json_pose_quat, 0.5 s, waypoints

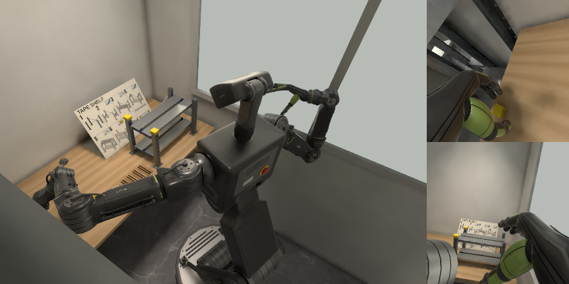R 119 -317 1246, 40 65 -65, 81 7 58, 96, tips 15 -12 123, 21 106 124, 4 106 125, -13 107 122, -28 104 102. L 461 601 885, -1 0 -100, -45 -89 1, 47, tips 15 -16 124, 24 -78 125, 7 -78 125, -10 -40 66, -22 -39 60. Base. Camera -366 529 1863, 51 -52 -69, -65 -75 8
{"right": {"position": [0.119, -0.317, 1.246], "rotation": [0.033, -0.539, -0.729, -0.420], "gripper": 0.096, "thumb": [0.015, -0.012, 0.123], "index": [0.021, 0.106, 0.124], "middle": [0.004, 0.106, 0.125], "ring": [-0.013, 0.107, 0.122], "little": [-0.028, 0.104, 0.102]}, "left": {"position": [0.461, 0.601, 0.885], "rotation": [0.002, 0.973, -0.230, -0.002], "gripper": 0.047, "thumb": [0.015, -0.016, 0.124], "index": [0.024, -0.078, 0.125], "middle": [0.007, -0.078, 0.125], "ring": [-0.010, -0.040, 0.066], "little": [-0.022, -0.039, 0.060]}, "base": [0.000, 0.000, 0.000]}

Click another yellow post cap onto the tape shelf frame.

{"left": {"position": [0.435, 0.653, 0.849], "rotation": [-0.004, 0.999, 0.053, -0.003], "index": [0.024, -0.077, 0.125], "middle": [0.006, -0.078, 0.125]}}
